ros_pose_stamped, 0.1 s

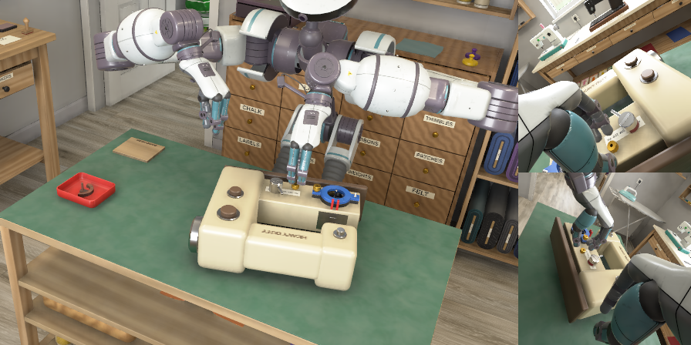R 687 -70 205, 0 0 -100, 46 89 0, 5, tips 22 40 153, 24 77 155, 9 54 93. L 688 176 141, 2 1 -100, -96 -27 -2, 28, tips 21 -34 153, 34 -82 154, 9 -82 154. Base. Camera 1873 537 874, -80 -31 -52, -41 91 8
right_pose: {position: {x: 0.6869, y: -0.0701, z: 0.2046}, orientation: {x: 0.239, y: 0.971, z: -0.002, w: 0.003}}
right_gripper: {position: 0.0051}
right_thumb: {thumb_x: 0.0217, thumb_y: 0.0401, thumb_z: 0.1530}
right_index: {index_x: 0.0235, index_y: 0.0768, index_z: 0.1553}
right_middle: {middle_x: 0.0087, middle_y: 0.0544, middle_z: 0.0928}
left_pose: {position: {x: 0.6884, y: 0.1762, z: 0.1409}, orientation: {x: -0.796, y: 0.606, z: -0.004, w: 0.009}}
left_gripper: {position: 0.0276}
left_thumb: {thumb_x: 0.0214, thumb_y: -0.0341, thumb_z: 0.1529}
left_index: {index_x: 0.0335, index_y: -0.0819, index_z: 0.1544}
left_middle: {middle_x: 0.0092, middle_y: -0.0823, middle_z: 0.1545}
base: {forward: 0.0000, left: 0.0000, turn_left: 0.000}

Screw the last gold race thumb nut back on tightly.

right_pose: {position: {x: 0.6869, y: -0.0700, z: 0.2046}, orientation: {x: 0.239, y: 0.971, z: -0.002, w: 0.003}}
right_thumb: {thumb_x: 0.0219, thumb_y: 0.0402, thumb_z: 0.1530}
right_middle: {middle_x: 0.0087, middle_y: 0.0545, middle_z: 0.0923}
left_pose: {position: {x: 0.6905, y: 0.1764, z: 0.1384}, orientation: {x: -0.796, y: 0.606, z: -0.004, w: 0.009}}
left_thumb: {thumb_x: 0.0212, thumb_y: -0.0342, thumb_z: 0.1529}
left_index: {index_x: 0.0335, index_y: -0.0824, index_z: 0.1544}
left_middle: {middle_x: 0.0092, middle_y: -0.0822, middle_z: 0.1545}
base: {forward: 0.0000, left: 0.0001, turn_left: 0.000}
